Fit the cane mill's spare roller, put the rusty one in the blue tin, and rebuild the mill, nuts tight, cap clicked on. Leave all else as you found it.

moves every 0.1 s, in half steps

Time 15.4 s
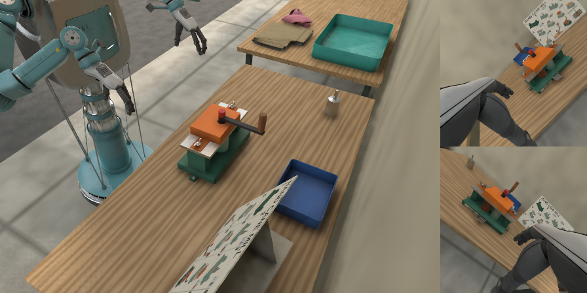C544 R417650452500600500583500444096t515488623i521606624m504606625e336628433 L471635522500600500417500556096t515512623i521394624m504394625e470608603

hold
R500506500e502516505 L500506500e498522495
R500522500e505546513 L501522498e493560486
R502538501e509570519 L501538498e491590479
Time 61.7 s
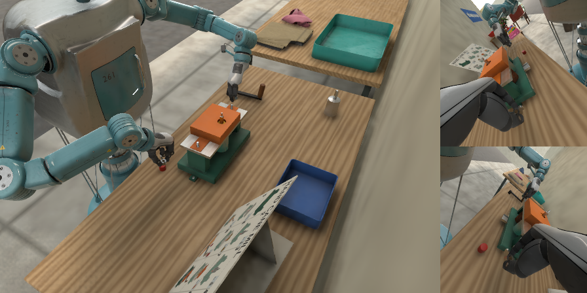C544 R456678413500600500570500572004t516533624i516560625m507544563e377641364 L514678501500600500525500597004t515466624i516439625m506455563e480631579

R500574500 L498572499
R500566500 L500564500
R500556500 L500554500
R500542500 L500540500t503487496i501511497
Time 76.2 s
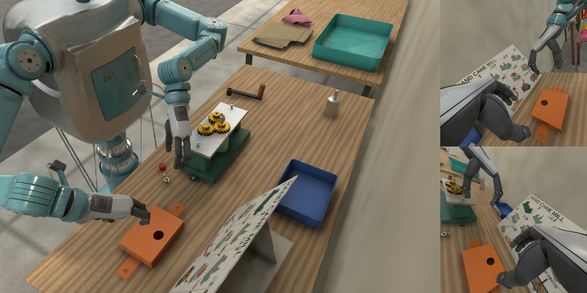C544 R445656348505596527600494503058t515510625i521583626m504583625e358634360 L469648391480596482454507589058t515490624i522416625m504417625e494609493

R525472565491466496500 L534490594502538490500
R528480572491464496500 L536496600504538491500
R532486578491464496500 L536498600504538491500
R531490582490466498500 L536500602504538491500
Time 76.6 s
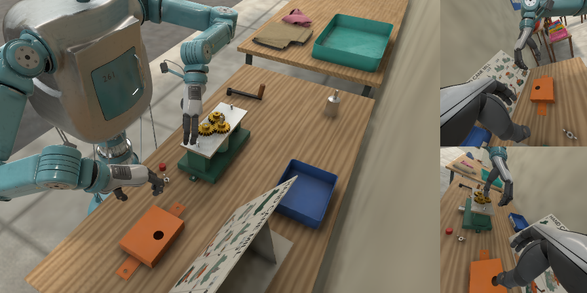C544 R452651365501598519594493533058t515510625i521583626m504583625e367635360 L477645414484598489485509598058t515490624i521416625m504417625e503607513

R532492585490466498500 L536502602505536489500
R532492585491466496500 L536502602505536489500
R532492585491466496500 L538502600504538491500e504494588
R532492585491466496500 L543504600506538492500
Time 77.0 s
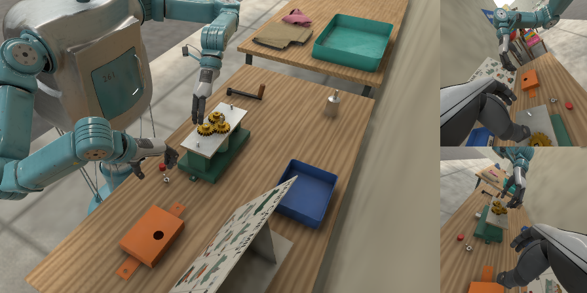C544 R458649383499599511582494557058t515510625i521583626m504583625e379637361 L485645436490599494513507599058t515490624i521416625m504417625e506606533

R532492585491464496500 L548508598506538490500
R532492585490464498500 L549510596505538489500
R531492580490466498500 L547510589504534491500
R527492574491470496500 L543512579503530493500
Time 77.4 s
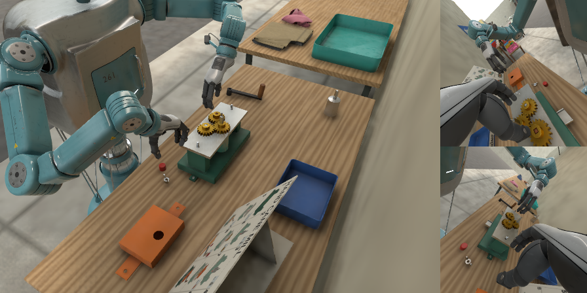C544 R464647399499600504567498575058t515510625i521583626m504583625e395638365 L494646454497600498537503593058t515490624i521416625m504417625e503607549

R519494553494478498500 L533510557504522495500
R509498525498490499500 L515506526503510497500
hold
hold
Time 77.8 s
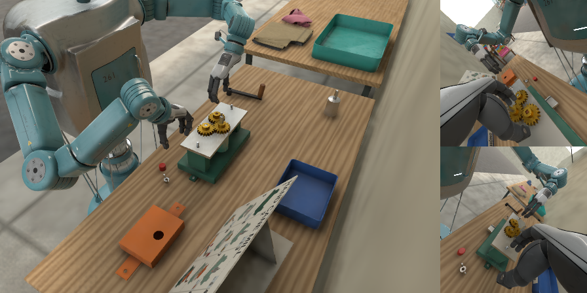C544 R468647408500600500556500583058t515510625i521583626m504583625e401637367 L500648464500600499549501587058t515490624i521416625m504417625e502608553

L500500500
Rt500505500i500495500m500494500 L493510491t500494500i500506500m500505500
Rt500511500i500489500m500489500 L481526473503500499500t500489500i500512500m500511500e506502474
Rt500501500i500499500m500499500 L480544470t500495500i500503500m500501500
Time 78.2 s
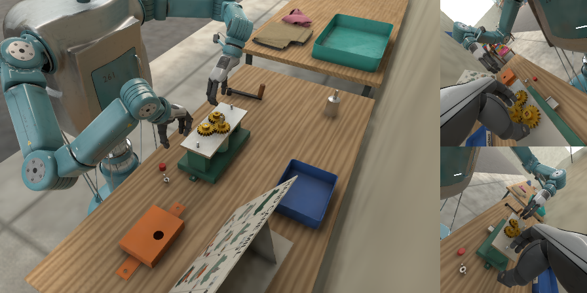C544 R468647408500600500556500583053t515512625i521580626m504580625e401637367 L499649462500600500549500587052t515487624i521420625m504419625e503608551

Rt500511498i500493499m500497499 L490556483t501483497i499510499m500505499
Rt500501500i500497500m500497500 L497554497t500498500i500504500m500504500
Rt500504500i500495500 L500540500t500499500m500504500
Rt500504500i500497500m500499500 L500528500t500499500i500502500
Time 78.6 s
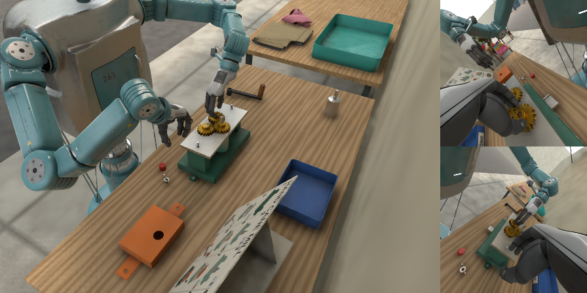C544 R468647408500600500556500583039t515520624i521573625m504574625e401637367 L497660459500600501549499587034t516476624i521429625m504426625e503613549

Rt501520495i499487497m500494498 L500522500t501483497i499511498m500504499
Rt500501500i500498500m500499500 L500516500t500498500i500502500m500501500
Ri500504501 Lt499506501i500496500
Lt499510502i500493501m500499501
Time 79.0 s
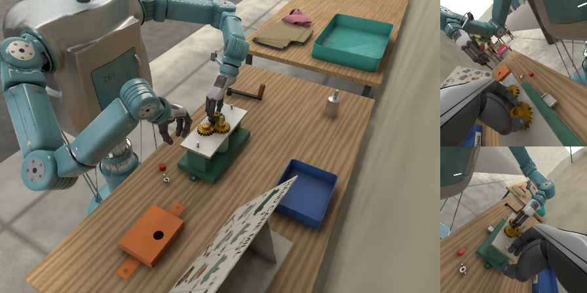C544 R468647408500600500556500583026t516528623i521567625m504571625e401637368 L497664459500600501549499587026t516472623i521433625m504429625e502614549

L500500500t499505501
Li500499500
hold
Lt500495500i500503500m500503500
Lt500494500i500504501m500505500
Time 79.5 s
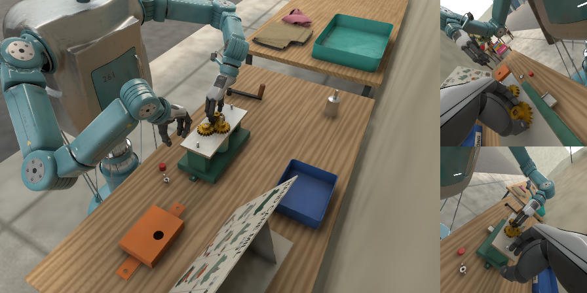C544 R468647408500600500556500583035t515522624i521572626m504572625e401637367 L497664459500600501549499587034t515478625i521429625m504428626e502614549

Lt500494500m500501500
Lt500494500i500505500
Lt500495500i500507500
Lt500500499i500507500
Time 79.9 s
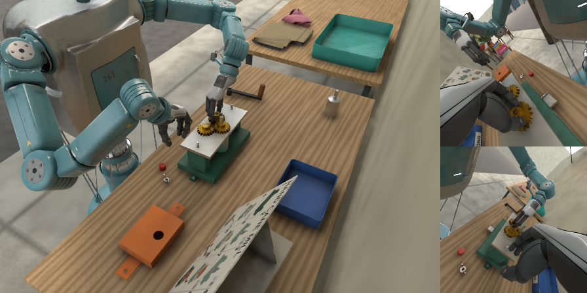C544 R468647408500600500556500583035t515522624i521572626m504572625e401637367 L497664459500600501549499587025t515472625i521433626m504429626e502614549

Li500507500
Lt501490498i500506498m500504499
Lt502480495i500510496m500507498
Lt503473491i499514494m500508497
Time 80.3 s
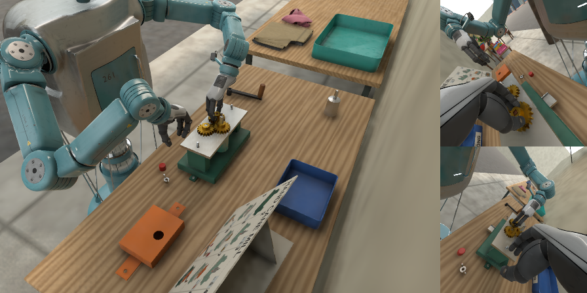C544 R468647408500600500556500583035t515522624i521572626m504572625e401637367 L497664459500600501549499587021t515471624i521437626m504431625e502614549

Lt502478493
L499496497t502478492i499516494
L501488498
L501478498
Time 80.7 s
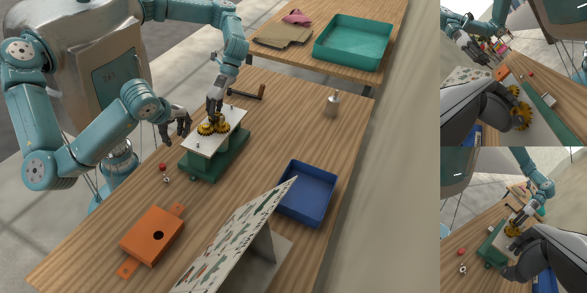C544 R468647408500600500556500583035t515522624i521572626m504572625e401637367 L497664459500600501549499587017t515468624i521437626m504434624e502614549

L501468498
L499458502
L497454512
L496468542e492478540
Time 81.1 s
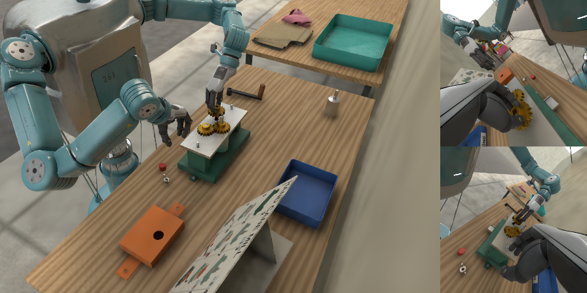C544 R468647407500600500556500583035t515522624i521572626m504572625e401637367 L497655460500600501549499587017t514468624i522437626m504434624e503611550

L493486573e480484570
L490500598e466490592
R504500506 L488506606e455490598
R518498534500498500500 L488508608e445488594
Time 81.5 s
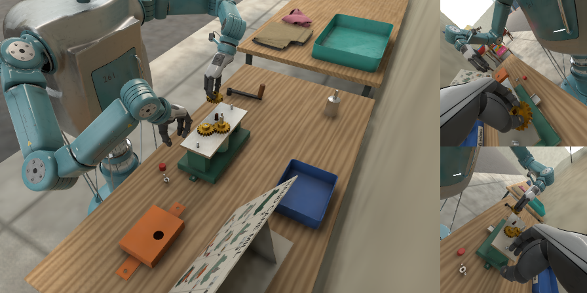C544 R468647408500600500556500583035t515522624i521572626m504572625e401637368 L495654477501600500549499587017t514468624i522437626m504433624e496608568

R534498564500496500500 L488510608e438482591
R545500584498494499500 L489528599
R550502592498494499500 L491546583
R552500593500494500500 L494566556t505479493
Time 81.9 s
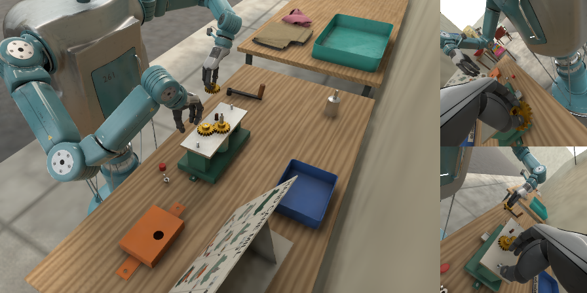C544 R477647425500600499553501585035t515522624i521572626m504572625e414637376 L492661500501600500549500587017t514468624i522437626m504433624e483605586

R549502590501494498500 L497580529
R544520581501494498500 L499586513
R536540565501494498500e527500533 L498586504
R520554536e504508512 L500580500
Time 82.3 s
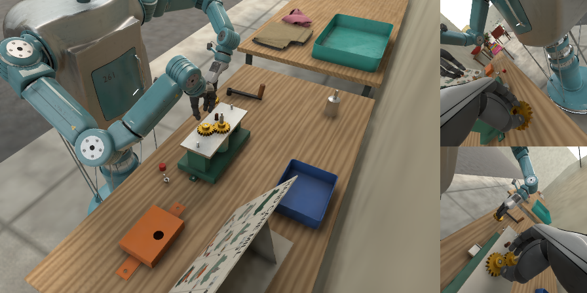C544 R486649441500600500550500587035t515522624i521572626m504572625e425636386 L492677505500600501549499587017t515468624i522436626m504434624e482609586

R506560511 L500570500
R500552500 L500552500
R499536497 L500536500500500500500
R499526497 L500524500
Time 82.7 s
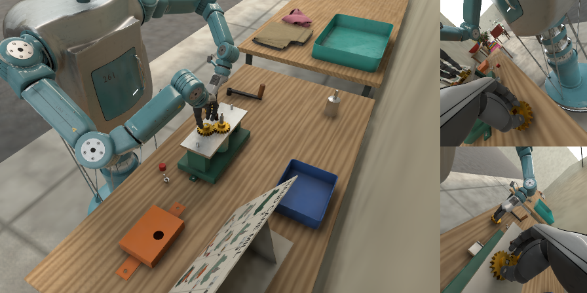C544 R488661443500600500549500587035t515522624i521572626m504572625e422640387 L492691505500600501549499587017t515468624i522436626m504434624e483613584

R500520500 L498518499
R500512500 L498510499
hold
hold
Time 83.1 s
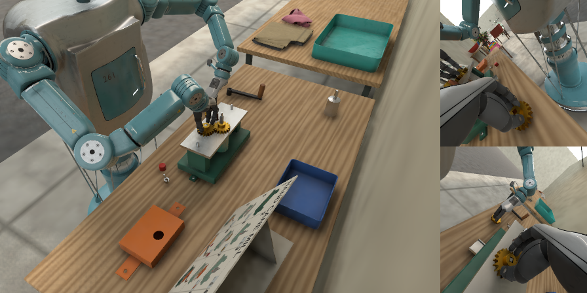C544 R488664443501600500549500587035t515522624i521572626m504572625e421641387 L492694504500600501549499587017t515468624i522436626m504434624e484615583

hold
Rt500505500i500494500m500495500 L500500500t502489497i499509497m500502499
Lt499500500i500501500m500501500
Rt500505500i500494500m500495500 Lt500501500i500499500m500499500
Rt500504500i500493500m500495500 Lt500501500i500499500m500498500
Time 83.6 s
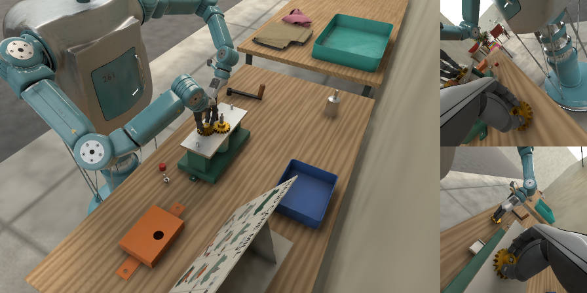C544 R488664443501600500549500587026t515526624i521566626m504567625e421641387 L492694504500600501549499587020t515470624i522435626m504433624e484615583

Rt500499500i500494500m500495500 Lt500501500i500498500m500497500
Ri500493500m500495500 Lt500502500i500497500m500497500
Ri500499499m500495500 Lt500509500i500493500m500494501
Rm500495500 Lt500508500m500496501
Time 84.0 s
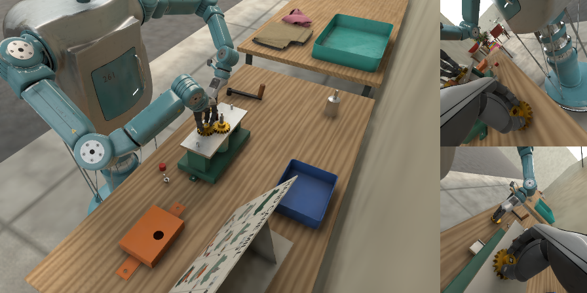C544 R488664444501600500549500587022t515525624i521561626m504562626e421641387 L492694504500600501549499587028t515473625i522431626m504429624e484615583

Rt500505499i500494498m500499499 Lt500505500i499497500m500498501
Rt501514497i500488497m500497498 L500500500m500502501
Rt502521494i499484495m500494497 Lm500502500
Rt501517496i499487496m500495498
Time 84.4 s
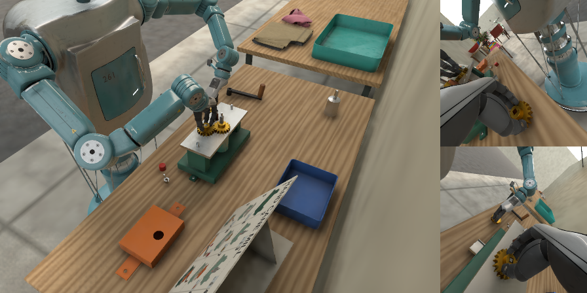C544 R488664444501600500549500587019t515527624i522560626m504561625e421641387 L492694504500600501549499587035t515478624i521428626m504428626e484615583

R501496498 L500480500
R501492498m501495498 L500444500i500500499
R500484500t501517495i499486495 L500412500
R500474500500500500500t501519494i498484494m501493497 L500398500
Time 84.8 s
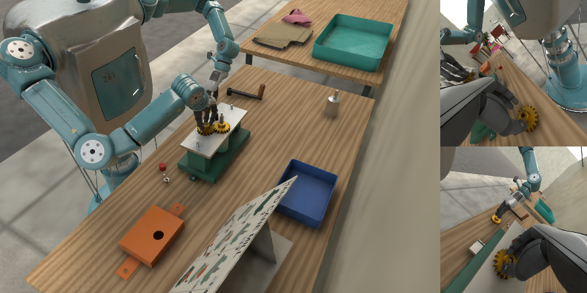C544 R488663443500600500549500587018t515527624i522560626m504561625e422641387 L492686504500600501549499587034t515478624i521428625m504429625e482611586

R499464497t502522493i498483494 L501394498
R495452496i498483493m500492496 L501394498
R479458483 L500396489
R456476464t502523492 L503400471e519480486
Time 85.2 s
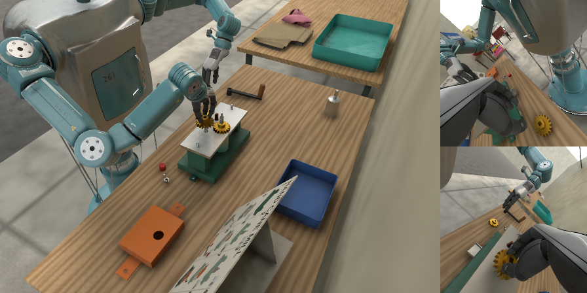C544 R486654442501600500549500587018t515527624i520559626m504561625e423637385 L492660504501600500549499587034t515478624i521428625m504429625e480605588

R436494445 L507418447500492500500e536490465
R426502434 L513442421500480500500
R419504429 L516468405499474502500
R416504430 L517486397499476502500
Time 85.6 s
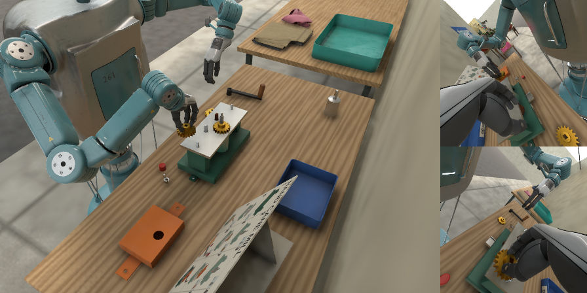C544 R471654429501600500549500587018t515527624i520559626m504560625e408640374 L495647488500600501538499592034t515478624i521428625m504429625e490604578

R416504430 L517496392500476500500
R417504429 L517502392498476499500
R417506429 L516502394498478499500
R417506429 L516502394498478499500e534498408
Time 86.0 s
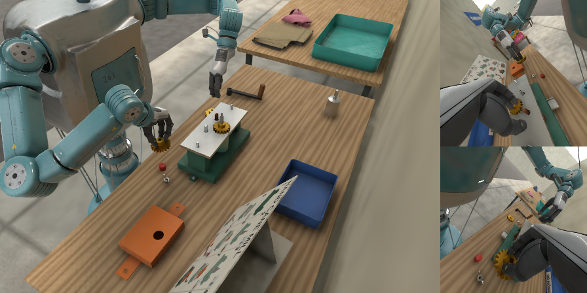C544 R452655414501600500549500587018t515527624i520559626m504560625e386639363 L498646465499600501522499598034t515478624i521428625m504429625e501606558

R422518433 L516512400498478499500
R431538441 L514528415498480499500
R449558457 L509548441498486499500
R470572474 L505562472
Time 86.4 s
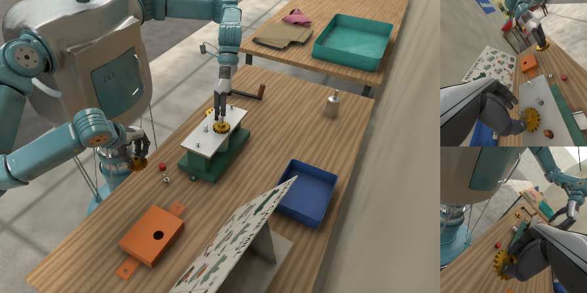C544 R438663401501600500549500587018t515527624i520559626m504560625e363634360 L501652447499600500508500600034t515478624i521428625m504429625e505608542

R486582488 L502562494
R495586496 L501548503
R498582499 L500532500
R499576502 L500524500
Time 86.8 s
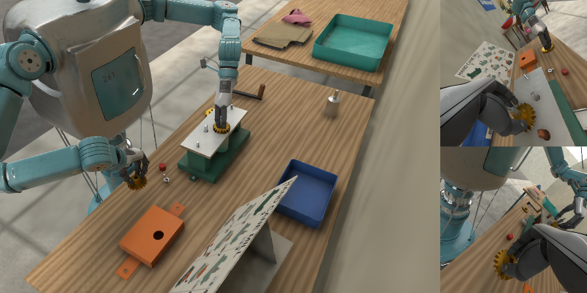C544 R436679399500600500549500587018t515527624i520559626m504560625e358638363 L501661446499600500508500600034t515478624i521428625m504429625e504613542

R500560500 L499516502
R500542500
R500530500 L500502500
R500522500
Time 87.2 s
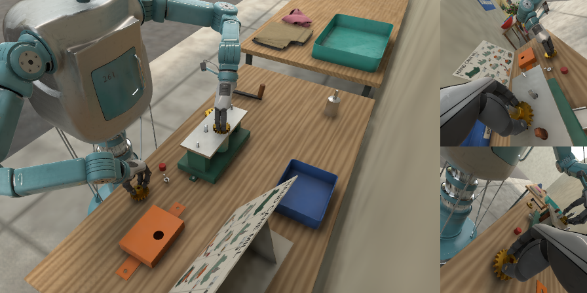C544 R436691399500600500549500587018t515527624i520559626m504560625e357642366 L501664446499600500508500600034t515478624i521428625m504429625e504614542

R500514500
hold
Rm501494498
hold
